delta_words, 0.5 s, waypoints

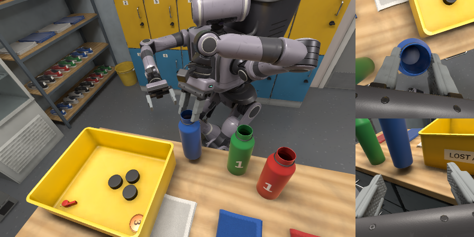R -119 518 612, 28 17 -94, -96 0 -29, 94. L -9 403 420, -30 91 -30, -70 1 71, 43. Camera 645, -8 71 70, 99 11 0

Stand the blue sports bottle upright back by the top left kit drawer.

R right 0 tipaway 0 L right 25 down 16 near 72 tipnear 1 ccw 11 tipleft 2 close 7
